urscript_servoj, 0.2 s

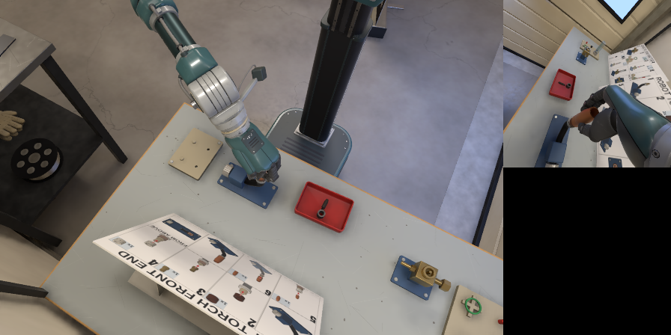R joints 85 35 -98 99 96 -44 -19, 512 33 162, -1 0 -100, 21 98 0, 18, tips 14 29 125, 23 63 126, 5 61 125, -10 43 56, -22 42 51. Torso joints 793. Camera 801 180 863, -36 -21 -91, -50 86 -1
servoj([1.4866, 0.6154, -1.7110, 1.7238, 1.6786, -0.7750, -0.3329])
rq_move(206)
set_thumb([0.014, 0.029, 0.125])
set_index([0.023, 0.063, 0.126])
set_middle([0.005, 0.061, 0.125])
set_ring([-0.010, 0.043, 0.056])
set_little([-0.022, 0.042, 0.051])
set_torso([0.793])

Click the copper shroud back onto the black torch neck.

servoj([1.4606, 0.6132, -1.7169, 1.7136, 1.6600, -0.7571, -0.3420])
rq_move(246)
set_thumb([0.017, 0.054, 0.116])
set_index([0.021, 0.048, 0.121])
set_middle([0.006, 0.051, 0.120])
set_ring([-0.011, 0.043, 0.056])
